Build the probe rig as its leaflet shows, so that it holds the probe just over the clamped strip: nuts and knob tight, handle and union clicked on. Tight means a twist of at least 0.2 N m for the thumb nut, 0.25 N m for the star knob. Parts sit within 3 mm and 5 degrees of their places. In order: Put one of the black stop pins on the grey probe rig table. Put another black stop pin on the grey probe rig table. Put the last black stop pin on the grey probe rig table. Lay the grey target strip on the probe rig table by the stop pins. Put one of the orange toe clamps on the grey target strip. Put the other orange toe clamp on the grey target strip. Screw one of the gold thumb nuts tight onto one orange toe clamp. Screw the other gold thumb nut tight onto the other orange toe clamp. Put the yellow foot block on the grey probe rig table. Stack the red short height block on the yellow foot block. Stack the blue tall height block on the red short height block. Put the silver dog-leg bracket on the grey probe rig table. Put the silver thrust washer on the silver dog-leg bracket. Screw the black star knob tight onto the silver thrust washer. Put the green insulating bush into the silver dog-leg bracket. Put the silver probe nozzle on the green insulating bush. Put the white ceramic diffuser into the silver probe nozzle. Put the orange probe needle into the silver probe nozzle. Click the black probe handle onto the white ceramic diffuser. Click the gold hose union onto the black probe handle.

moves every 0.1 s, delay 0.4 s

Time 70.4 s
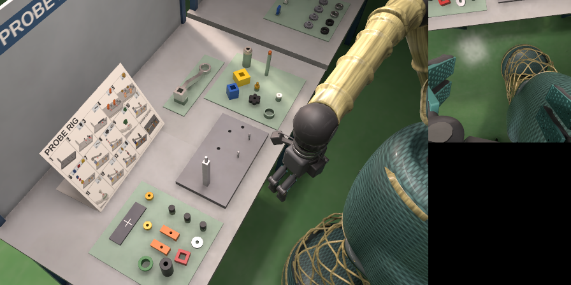C556 R553721369500600500579500561112e630661462

hold
R500499500
R500495500e500495500
R500489500e500489500
R500484500e500484500
R500481500e500481500
R500477500e500479500
R500474500e500478499
R500475500e500478499
R500478500e500479500
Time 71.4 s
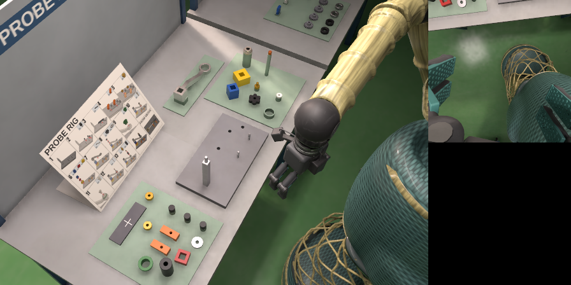C556 R553715369500600500579500561112e630655462

R500479500e500479500
R500479500e500479500
R500480499e500479500
R501479499e500479500
R500480500e500479500
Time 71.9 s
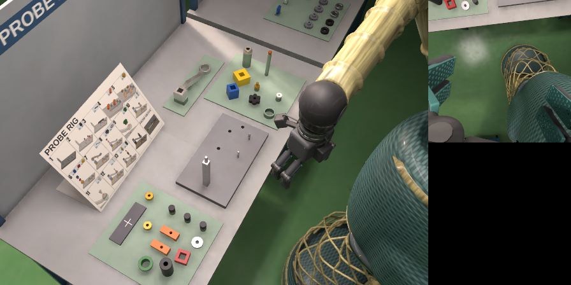C556 R553704369500600500579500561112e630645462

R500479500e500479500
R500480500e500479500
R500479500e500479500
R500479500e500479500
R500479500e500479500
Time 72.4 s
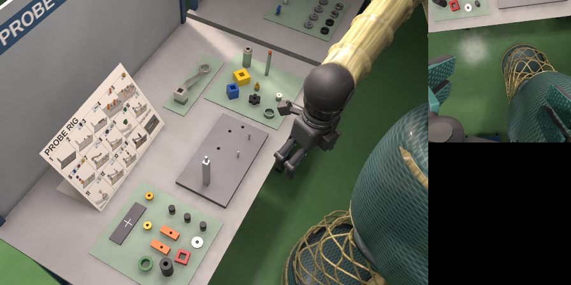C556 R553692369500600500579500561112e630634462

R500479500e500479500
R500479500e500479500
R500479500e500479500
R500480500e500479500
R500479500e500479500
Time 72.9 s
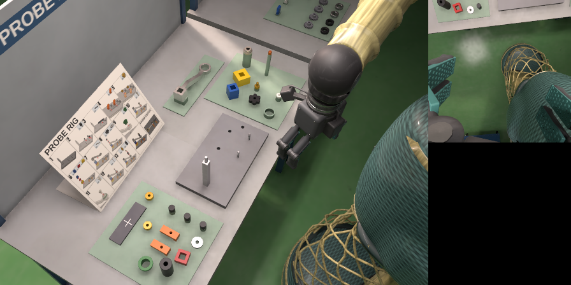C556 R552681369500600500579500561112e630623462

R500479500e500479500
R500482500e499480501
R501487500e499481501
R500492500e499488500
hold
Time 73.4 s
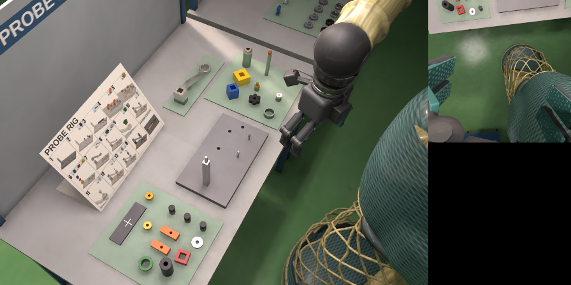C556 R552670369500600500579500561112e630612462

hold
hold
hold
hold
B500500501
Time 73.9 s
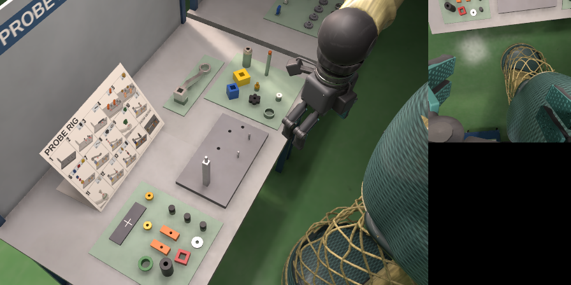C556 R553664369500600500579500561112e629604462

B501500508
B503500520
R500500499 B505500534
R499500499 B507500547
B508500558
R500500499 B509501566
